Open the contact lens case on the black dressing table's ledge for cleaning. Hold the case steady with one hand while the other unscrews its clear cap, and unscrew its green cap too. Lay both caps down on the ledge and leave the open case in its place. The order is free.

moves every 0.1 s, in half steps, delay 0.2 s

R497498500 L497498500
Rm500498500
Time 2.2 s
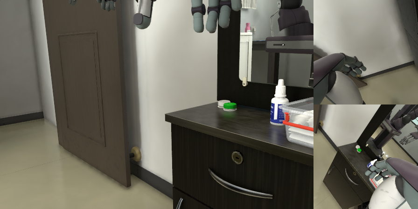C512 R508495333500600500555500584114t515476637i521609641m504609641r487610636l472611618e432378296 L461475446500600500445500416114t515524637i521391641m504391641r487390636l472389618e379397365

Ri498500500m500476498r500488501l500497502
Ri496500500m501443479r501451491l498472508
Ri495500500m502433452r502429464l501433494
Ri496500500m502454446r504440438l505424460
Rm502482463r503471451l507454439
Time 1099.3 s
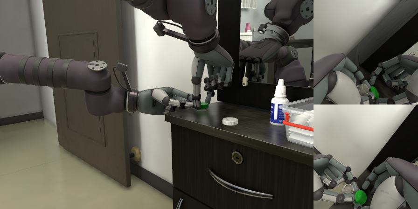C512 R528537421492599512561496579019t515517639i515567640m507535580r491532570l478531563e455464329 L523539424579512440439500421000t514468638i515446639m507462565r491463557l477464552e375513426

hold
R499498499t500505500i500496500
hold
Ri500496500
Rt500498500i500496500
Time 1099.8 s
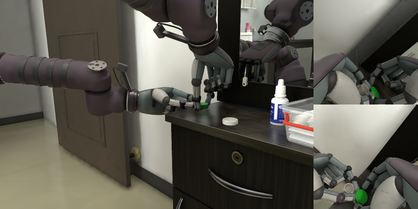C512 R528538421492599512561496579016t515519640i515565640m507535580r491532570l478531563e455464329 L523539424579512440439500421000t514468638i515446639m507462565r491463557l477464552e375513426

Rt500498500i500496500
Rt500504499i500498499r500500499l500500499 Lt502487496
Rt501509499i501495498m500500497r500500497l500501497
Rt501511498i501493497m500500496r500500496l500500497
Ri501492498m500500496r500500496l500500497
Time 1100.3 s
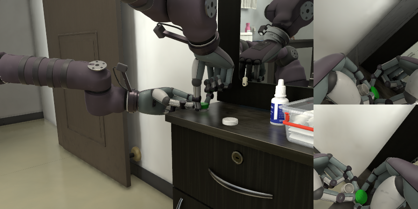C512 R528538421492599512561496579014t515519639i515561640m507535580r491532570l478531562e455464329 L523539424579512440439500421000t514468638i515446639m507462565r491463557l477464552e375513426

Ri501491497m500500496r500501496l500500497
Rt501509498m500500496r500501496l500501497
Rm500500496r500501497l500501497 L499498499
Rt501510498i501491497m500500496r500501497l500501497
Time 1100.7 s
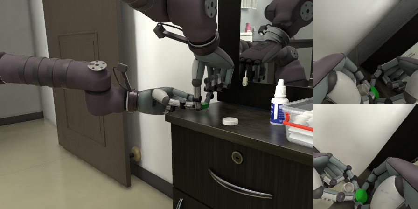C512 R528538421492599512561496579012t515521639i515561640m507535574r491533565l478532558e455464329 L523539424579512440439500421000t515468638i515446639m507462565r491463557l477464552e375513426

Rm500500496r500501497l500501497
Ri501490497m500500496r500501497l500501497
Rt501511498m500501497r500501497
Rr500501498l499501498
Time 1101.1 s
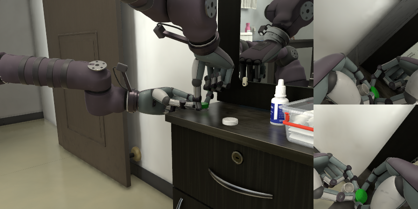C512 R528538421492599512561496579012t515521639i516561640m507535569r491534560l478533554e455464329 L523539424579512440439500421000t515468638i515446639m507462565r491463557l477464552e375513426

Rm500502499r500502498l499501499
Ri501489496m500502499l499502499
Rt501512498
hold
Lt501493498i502508497
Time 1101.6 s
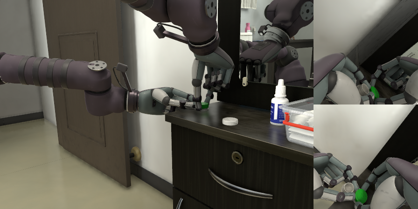C512 R528538421492599512561496579013t515521639i515561640m507537566r491537557l477536552e455464329 L523539424579512440439500421000t515468638i515446639m507462565r491463557l477464552e375513426

Rt501513498 Lt501500500i500501500
Lt500502500i500498500
Lt500504500i499496500
Lt500510500i500491500m500501503r500502503l500501502
Lt500512501i500489501m500501507r500502506l501502505
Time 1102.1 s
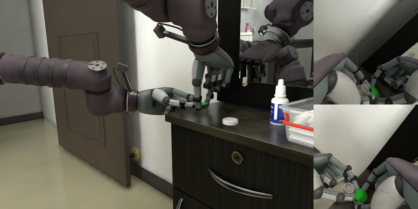C512 R528538421492599512561496579013t515521639i515561640m507538566r491537557l477536552e455464329 L523539424579512440439500421001t515469638i515444639m507462565r491463557l477464552e375513426

Li500494501m499500508r500502506l501502505
Lt500504501i500498501m499501507r500501507l501501506
Lm500501506r500502506l500502505
Lm500502506r500502506l500502505
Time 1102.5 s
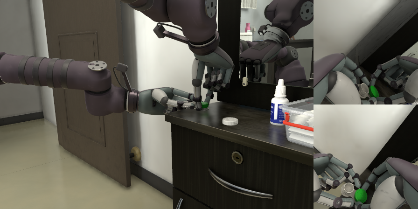C512 R528538421492599512561496579013t515522640i515561640m507538566r491537557l477536552e455464329 L523539424579512440439500421017t515481639i514435640m507463573r491466563l478466557e375513426

hold
hold
hold
hold
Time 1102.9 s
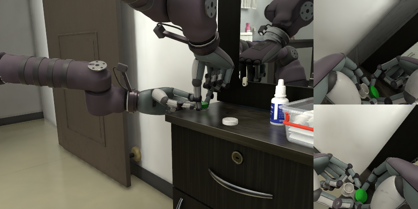C512 R528538421492599512561496579013t515522640i515561640m507538566r491537557l477536552e455464329 L523539424579512440439500421016t515481639i515435640m506465579r491468570l478469562e375513426

hold
R501496496
R504496493
R508496491
R508498491
R511498491
R508498491
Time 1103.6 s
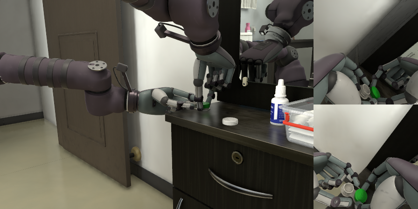C512 R529538420492599512561496579013t515522640i515561640m507538566r491537557l477536552e455464328 L523539424579512440439500421016t515481639i515435640m506465579r491468570l478469562e375513426

R507496493
R504498496
hold
R500498497
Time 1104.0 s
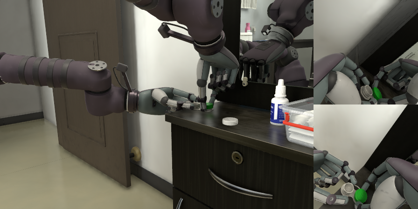C512 R531538419492599512561496579013t515522640i515561640m507538566r491537557l477536552e456464328 L523539424579512440439500421016t515481639i515435640m506465579r491468570l478469562e375513426

hold
hold
hold
hold
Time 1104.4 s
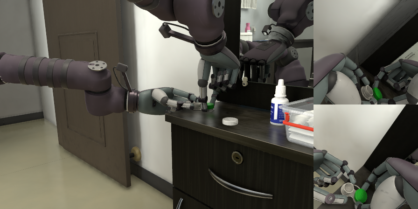C512 R531538418492599512561496579013t515522640i515561640m507538566r491537557l477536552e456465328 L523539424579512440439500421016t515481639i515435640m506465579r491468570l478469562e375513426

R501498499 L499496501t500495500i500505500
Lt501496499i501504499
Lt500496500i500504500
Rt501511498i501490497 Lt500497500i500504499
R499496499 Lt501494499i501508498m500500497r500499497l500499497
Lt501490498i502511496m500500496r500500496
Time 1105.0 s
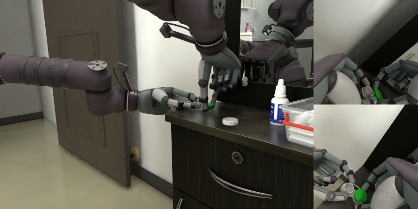C512 R532538418492599512561496579013t515522640i515561640m507538566r491537557l477536552e456465328 L524539425579512440439500421010t515477639i515438640m506465579r491468570l478469562e375513426

Lm500500496r500500496l500499497
Lt500490498i501511497m500500496r500499496l500499497
Lm500500496r500499496l500499497
Lm500500496l500499497
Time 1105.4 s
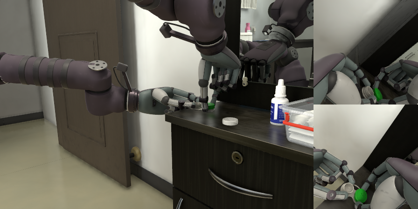C512 R532538418492599512561496579013t515522640i515561640m507538566r491537557l477536552e456465328 L524539425579512440439500421008t515476639i516440640m506465576r491468566l478468559e375513426

Lt501491498i501509497m500500496r500499497l500499497
Lt501494499i501507498m500500496r500499497l500499497
Lt500496499i500505498m500499497r500499497l500499497
Lt500497500i500503499m500498499r500499498l500499499
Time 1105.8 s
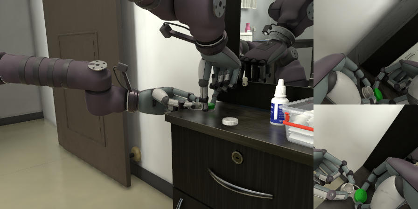C512 R532538418492599512561496579013t515522640i515561640m507538566r491537557l477536552e456465328 L524539425579512440439500421008t515476639i516440640m507465570r491466561l478466555e375513426

Lt500498500m500499501r500500501l500500501
Lt500498500i500502499m500500503r500500503l500501503
Lt500498499m500501504r500501504l500502503
Lt500499500i500501500m500501504r500501503l500502503
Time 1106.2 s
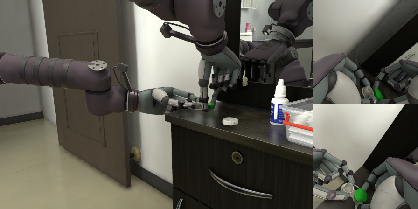C512 R532538418492599512561496579013t515522640i515561640m507538566r491537557l477536552e456465328 L524539425579512440439500421010t515476640i515440640m507464569r491465560l478465554e375513426

Lt500498499i500503499m500500503r500501503
Lt501494499i501506498m500500501r500500501l500500501
Lt501493499i501508498m500499497r500499498l500499498
R499498499500496500500 Lt501492499i501508498r500499497l500499497
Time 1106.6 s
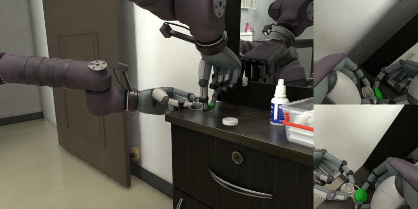C512 R532538418492599512561496579013t515522640i515561640m507538566r491537557l477536552e456465328 L524539425579512440439500421010t515477639i515439641m506465573r491466564l478467557e375513426

R499498499500488500500 Lt501492498i501509497m500500496r500499497
R500498500500476500500 Lt501494499i501507498m500499496r500499497l500499497
R499498501500466500500 Lt500496499i500505498r500499497
R499498501500458500500 Lt500497499i500503499m500499500r500500499l500499500
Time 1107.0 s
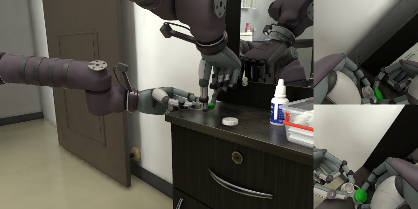C512 R532538418491599511559496581013t515522640i515561640m507538566r491537557l477536552e458466327 L524539425579512440439500421008t516476639i515440640m507464569r491465561l478466555e375513426

R499496501500454500500 Lt500498499i500502499m500501503r500501502l500500502
R499496501500454500500 Li500501500m500501504r500501503l500501503
R499496501500456500500 Lt500494499i500504499r500501503
R497498500500460500500 Lt500490499i501508498m501500500r500499500l500501500
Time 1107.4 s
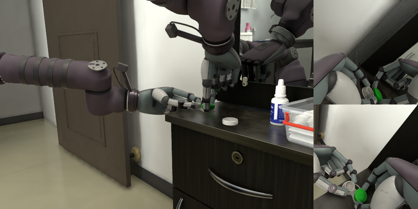C512 R532538418489599509539496592013t516522640i515561640m507538566r491537557l477536552e463472327 L523539425579512440439500421010t516477639i515440640m507464569r491465561l478466555e375513426

R499498499500466500500 Lt500489498i501510497m500499497r500499498l500499498
R497498500500474500500 Lr500499497
Lt501493498i501507498m500499497r500499497l500499498
Lt501495499i501504499
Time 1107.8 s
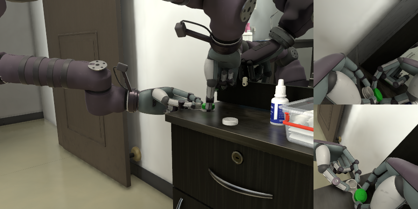C512 R532538418488599506518496598013t516522640i515561640m507538566r491537557l477536552e467479329 L523539425579512440439500421009t515476639i515441640m507463569r491465561l478466554e375513426

Lt500496499i500503499m500500501r500500501
Lt500497499i500502499m500501503r500501503l500501502
L499498499t500497500m500501504r500502504l500501503
Lt500497500i501501500m500501504r500502504l500501504
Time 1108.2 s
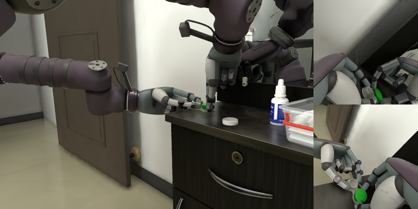C512 R532538418487599505514496599013t516522640i515561640m507538566r491537557l477536552e468480330 L523539425579512440439500421010t516476639i515440640m507463567r491464559l478465553e375513426

Lt500494499i501504499
Rt500508498i501492498 Lt500492498i501506498m500500499r500500499l500500499
Rt500503499i500497499 Lt500494499i500505499
Rt500499500i500501500 Lt500496499i500504499r500499498
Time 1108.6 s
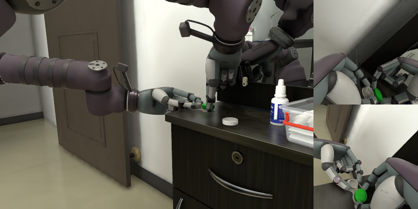C512 R532538419487599505514496599013t515522640i515561640m507538566r491537557l477536552e468480330 L523539425579512440439500421010t515477640i515440640m507464572r491466564l478467557e375513426

Rt500497500i500503500
Rt500497500i500503500 Li500503499m500500501r500500501l500500501
Lt500497499m500500502
Rt500498500m500499502r500499502l500499502 Lt500498500i500502500m500501503r500501502l500500502
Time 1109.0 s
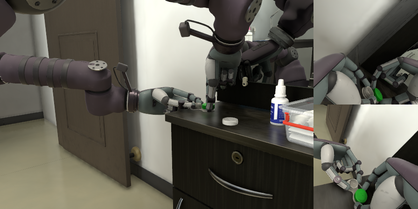C512 R531538419487599505514496599017t515519639i515564640m507538566r491537557l477536552e468480330 L524539425579512440439500421009t515476639i515440641m507464570r491466562l478467555e375513426

Ri500501500m500499507r500498506l500498505 Lm500501503r500501502l500501502
Rm500497509r500498506l500498505 Lt500497500i501504499
Rm500498509r500498507l501499506 Li501503499
R499496499500502500500m500499507r500498506l501499505 Lt500498500r500500501
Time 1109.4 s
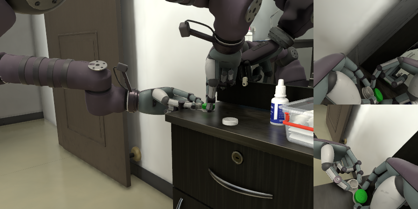C512 R531538419487599505514496599019t515517639i515566640m507536570r491535561l477534555e468480330 L524539425579512440439500421009t515477640i515439641m507465573r491467564l478467557e375513426

R499496499497508500500r500498506l501498505 Li500502499m500500501l500500501
R499494499496518502500 Lr500500501
R499496499496528502500m500500501 Lm500500502r500500501l500500501
R499496499497538500500 Li500501500r500500502l500500501
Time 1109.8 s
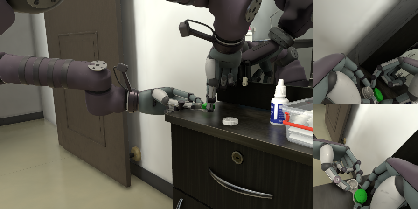C512 R532538418487599505517497598018t515517639i515566640m507535579r491532569l478532562e467479330 L524539425579512440439500421010t515477640i515440641m507465575r491467565l478468559e375513426

R499496499499542499500
R497496497500544500500 Lm500500501l500500501
R497498497500544500500 Lt500499499r500501501
R497498497501544499500
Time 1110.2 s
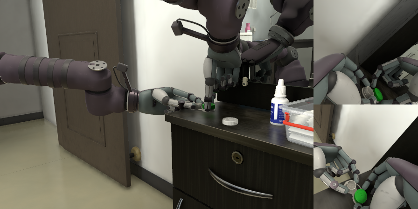C512 R532538418488599506535499594018t515517639i515566640m507535579r491532570l478532562e464474329 L524539425579512440439500421009t515476640i515439641m507465576r491467567l478468559e375513426

R496498499500544497500
R496496499501546499500
R496496499500546500500 Lt500496500i500505499r500500499
R497496497500546500500 Lt501494499i501506498m500499497r500499497l500500498
